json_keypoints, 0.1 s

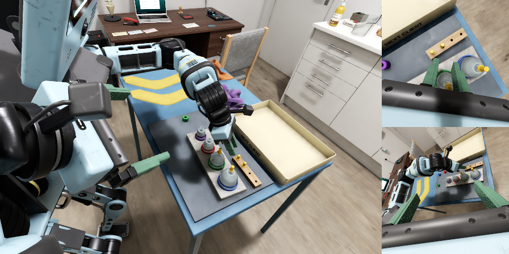R 317 -166 420, 59 64 -50, 49 -77 -41, 110. L 578 22 120, 44 -20 -88, -42 -91 -1, 26. Base. Camera 356 -393 638, 12 70 -70, 99 -11 7
{"right": {"points": [246.5, -243.0, 479.7, 284.7, -116.4, 446.1, 348.7, -216.4, 393.2]}, "left": {"points": [525.6, 45.6, 225.2, 568.5, 1.0, 119.8, 587.9, 43.2, 120.1]}, "base": [0.0, 0.0, 0.000]}

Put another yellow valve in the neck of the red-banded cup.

{"right": {"points": [246.7, -243.1, 479.7, 284.9, -116.5, 446.2, 348.8, -216.5, 393.2]}, "left": {"points": [565.0, 38.1, 207.6, 601.6, -2.2, 98.2, 619.9, 40.5, 98.4]}}
